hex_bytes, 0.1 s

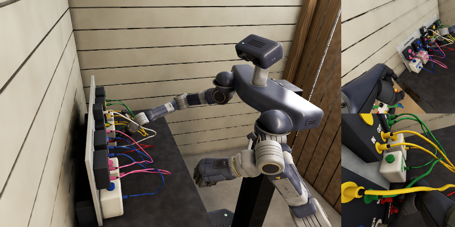R -315 883 1172, -69 62 -38, -13 41 90, 0, tips 16 39 124, 16 56 125, 7 44 64, -10 41 57, -22 41 52. L 120 573 552, -17 96 21, 96 22 -20, 12, tips 15 -28 124, 16 -66 125, 6 -44 75, -10 -40 66, -21 -39 59. Base. Camera 1014, 1 51 86, 100 -2 0

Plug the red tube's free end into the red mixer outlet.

8087F480B800800800FFF8078397E68087CA7E1800800800800800800800800800800800800800800800DF1800800800800800800800800800800800800800800800800800800
